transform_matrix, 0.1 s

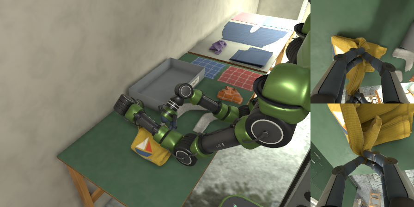R 515 126 147, 0 24 -97, -28 -93 -23, 0, tips 0 -3 144, 12 11 145, -12 11 146. L 677 123 137, 2 -19 -98, 12 -97 20, 0, tips 0 8 145, 12 -2 147, -12 -4 146. Base. Camera 38 803 1004, 48 -61 -62, -80 -59 -4
right matrix: 0.961 -0.276 -0.001 0.515 -0.268 -0.933 0.239 0.126 -0.067 -0.229 -0.971 0.147; gripper: 0.000; thumb: 0.000 -0.003 0.144; index: 0.012 0.011 0.145; middle: -0.012 0.011 0.146
left matrix: 0.992 0.123 0.025 0.677 0.126 -0.973 -0.195 0.123 0.000 0.197 -0.981 0.137; gripper: 0.000; thumb: 0.000 0.008 0.145; index: 0.012 -0.002 0.147; middle: -0.012 -0.004 0.146
base: 0.000 0.000 0.000

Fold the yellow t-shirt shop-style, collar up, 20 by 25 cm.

right matrix: 0.961 -0.276 -0.002 0.515 -0.268 -0.933 0.242 0.123 -0.068 -0.232 -0.970 0.147; thumb: 0.000 0.025 0.126; index: 0.012 -0.010 0.135; middle: -0.012 -0.014 0.134
left matrix: 0.992 0.123 0.025 0.678 0.126 -0.973 -0.192 0.120 0.001 0.194 -0.981 0.138; thumb: 0.000 -0.021 0.126; index: 0.012 0.022 0.133; middle: -0.012 0.018 0.133
